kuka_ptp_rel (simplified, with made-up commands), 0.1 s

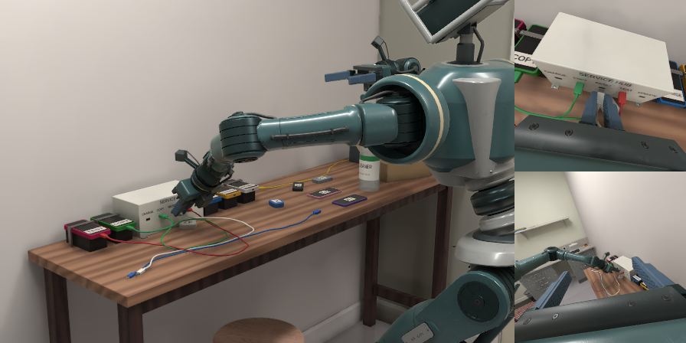R joints 34 26 -5 132 -97 68 -6, 410 -73 372, 38 92 -7, 92 -38 -5, 110. L joints 84 53 -107 90 -137 39 66, 626 309 55, 70 0 -72, 1 -100 0, 13. Torso joints 274. Base. Camera -687 1433 599, 66 -71 -25, -73 -68 0

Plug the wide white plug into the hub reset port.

R: PTP_REL {A1 0.11, A2 -0.01, A3 -0.05, A4 -0.06, A5 -0.02, A6 0.02, A7 0.06}
L: PTP_REL {A1 0.64, A2 -0.53, A3 -0.99, A4 -0.70, A5 -0.06, A6 -0.70, A7 0.57}
L: GRIP(0.0)
SET_base({forward -0.3, left 0.0, turn_left 0.04})
